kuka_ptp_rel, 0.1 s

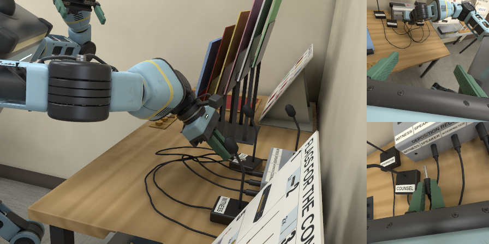R joints 125 27 -102 90 -131 69 105, 692 -144 70, 68 -9 -73, -40 -88 -25, 12. L joints 90 60 9 143 120 -85 -149, 302 202 354, 39 -77 -50, -84 -52 14, 110. Torso joints 337. Camera 489 -965 434, 10 94 -33, 99 -9 6

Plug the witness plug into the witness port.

R: PTP_REL {A1 -1.09, A2 -0.93, A3 0.08, A4 -2.10, A5 -1.19, A6 -1.38, A7 0.50}
R: GRIP(6.3)
L: PTP_REL {A1 0.05, A2 0.02, A3 0.03, A4 0.00, A5 0.05, A6 -0.01, A7 0.03}
